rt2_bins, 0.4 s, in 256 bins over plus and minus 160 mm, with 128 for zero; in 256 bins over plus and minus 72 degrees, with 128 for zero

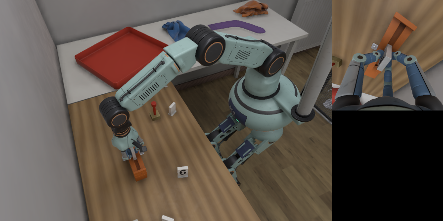R 596 90 83, -7 -2 -100, 100 -1 -7, 7, tips 0 -18 147, 7 5 146, -7 5 145. Base. Camera 635 603 879, -23 -62 -75, -92 38 -3

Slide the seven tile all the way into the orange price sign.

0 128 162 128 128 128 128 255 128 128 128 128 128 128 128 128 128 128 128 128
